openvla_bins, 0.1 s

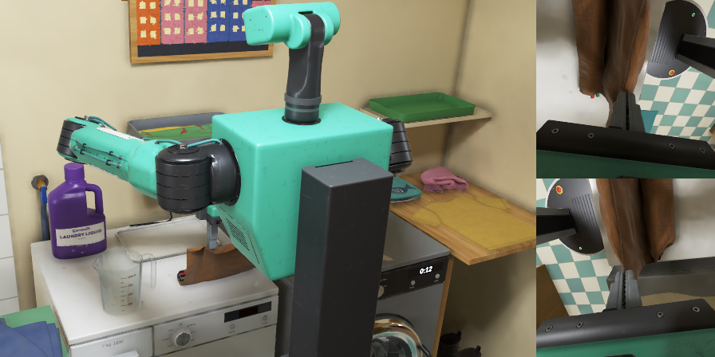R -34 157 1848, 2 97 25, -48 -21 85, 2. L -156 182 1784, -5 97 23, 47 23 -86, 1. Base. Camera 991, 5 -93 -38

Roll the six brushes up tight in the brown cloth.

130 132 126 131 127 131 10 130 132 126 133 127 130 8 128 128 128
